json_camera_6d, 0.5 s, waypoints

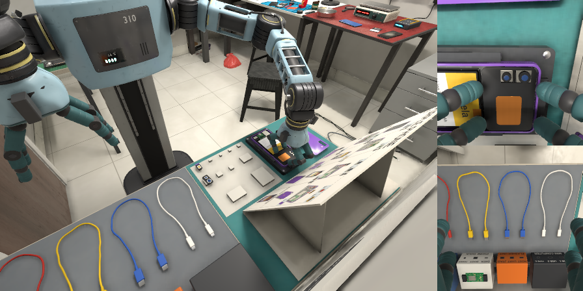R -247 6 356, 3 70 71, 83 -41 37, 112, tips 19 -66 131, 19 66 131, -19 66 131, -19 -66 131. L 215 35 678, 3 70 71, 55 58 -60, 43, tips 19 29 113, 19 -30 114, -19 -30 114, -19 30 114. Base. Camera 1297, -3 -70 -71
{"right": {"position": [-0.247, 0.006, 0.356], "rotation": [-0.556, -0.584, 0.592, 0.831, -0.413, 0.373], "gripper": 0.112, "thumb": [0.019, -0.066, 0.131], "index": [0.019, 0.066, 0.131], "middle": [-0.019, 0.066, 0.131], "ring": [-0.019, -0.066, 0.131]}, "left": {"position": [0.215, 0.035, 0.678], "rotation": [0.833, -0.413, 0.367, 0.552, 0.584, -0.595], "gripper": 0.043, "thumb": [0.019, 0.029, 0.113], "index": [0.019, -0.030, 0.114], "middle": [-0.019, -0.030, 0.114], "ring": [-0.019, 0.030, 0.114]}, "base": [0.000, 0.000, 0.000]}

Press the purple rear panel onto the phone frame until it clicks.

{"right": {"position": [-0.248, 0.005, 0.356], "rotation": [-0.556, -0.583, 0.593, 0.831, -0.413, 0.373], "gripper": 0.112, "thumb": [0.019, -0.066, 0.131], "index": [0.019, 0.066, 0.131], "middle": [-0.019, 0.066, 0.131], "ring": [-0.019, -0.066, 0.131]}, "left": {"position": [0.215, 0.032, 0.676], "rotation": [0.826, -0.421, 0.375, 0.563, 0.578, -0.591], "gripper": 0.040, "thumb": [0.019, 0.029, 0.113], "index": [0.019, -0.028, 0.112], "middle": [-0.019, -0.030, 0.113], "ring": [-0.019, 0.029, 0.113]}, "base": [0.000, 0.000, 0.000]}
